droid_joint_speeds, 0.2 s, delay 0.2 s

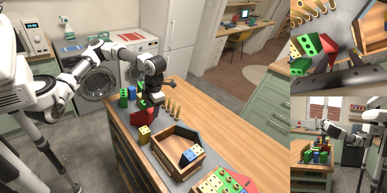R joints -38 104 75 117 71 96 106, 621 -159 134, 0 0 -100, -13 -99 0, 63. Torso joints 607. Base. Camera 316 -536 606, 45 63 -63, 83 -55 4

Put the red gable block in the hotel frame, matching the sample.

[-0.08, -0.08, 0.05, 0.10, 0.10, -0.06, 0.05, 0.43, 0.000, 0.000, 0.000, 0.00]
